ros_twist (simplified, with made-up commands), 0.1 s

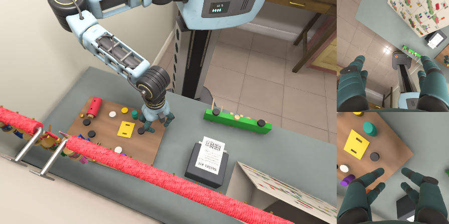R 396 -322 876, 1 1 -100, -23 97 1, 34, tips 18 -25 131, 19 25 131, -19 26 131, -19 -25 131. L 539 205 1262, 0 0 -100, 0 -100 0, 112, tips 19 66 131, 19 -66 131, -19 -66 131, -19 66 131. Base. Camera 694 -369 1463, -49 14 -86, 23 97 3

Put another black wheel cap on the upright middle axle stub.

right_twist: {linear: {x: 0.003, y: -0.079, z: -0.088}, angular: {x: 0.07, y: -0.05, z: 0.05}}
right_gripper: {position: 0.035}
right_thumb: {thumb_x: 0.000, thumb_y: 0.000, thumb_z: 0.000}
right_index: {index_x: 0.000, index_y: 0.000, index_z: 0.000}
right_middle: {middle_x: 0.000, middle_y: 0.000, middle_z: 0.000}
right_ring: {ring_x: 0.000, ring_y: 0.000, ring_z: 0.000}
left_twist: {linear: {x: 0.000, y: 0.000, z: 0.000}, angular: {x: 0.00, y: 0.00, z: 0.00}}
left_gripper: {position: 0.112}
left_thumb: {thumb_x: 0.000, thumb_y: 0.000, thumb_z: 0.000}
left_index: {index_x: 0.000, index_y: 0.000, index_z: 0.000}
left_middle: {middle_x: 0.000, middle_y: 0.000, middle_z: 0.000}
left_ring: {ring_x: 0.000, ring_y: 0.000, ring_z: 0.000}
cmd_vel: {linear: {x: 0.000, y: 0.000}, angular: {z: 0.00}}
